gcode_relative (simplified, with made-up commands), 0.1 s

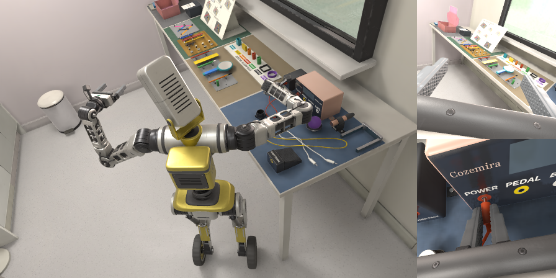R 547 -461 58, 38 -66 -65, -87 -49 0, 13. L 301 413 388, 97 -23 -7, -23 -97 2, 110. Base. Camera -752 -317 1153, 66 21 -73, 11 -98 -18

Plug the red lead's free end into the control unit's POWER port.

T1 G91 G1 X0.6 Y-1.0 Z0.1 A0.0 B0.0 C0.0 S0.3
